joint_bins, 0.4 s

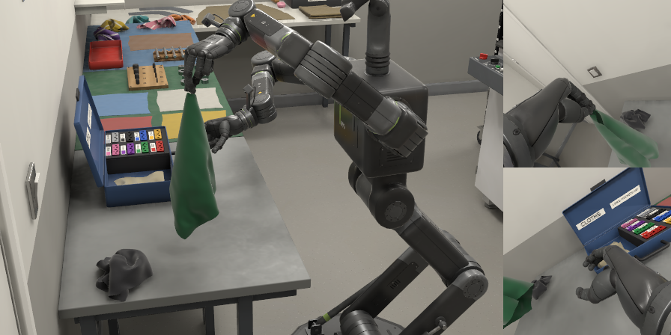R joints 78 61 -94 138 3 -63 160, 465 -121 1020, 52 74 -42, 82 -58 0, 46, tips 15 16 125, 24 77 125, 6 77 125, -10 40 66, -22 39 60. L joints 134 21 -96 91 66 -109 92, 524 135 1293, 34 24 -91, -72 -55 -42, 0, tips 15 -46 124, 24 -48 125, 6 -46 125, -10 -43 56, -22 -41 51. Torso joints 290. Base. Camera 679 1623 1808, -18 -88 -44, -98 20 -1

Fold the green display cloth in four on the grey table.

128 128 128 128 128 128 128 123 128 128 128 128 128 128 128 128 128 128 128 128 128 128 128 132 123 120 121 135 128 131 0 128 128 128 128 128 128 128 128 128 128 128 128 128 128 128 128 128 128 128
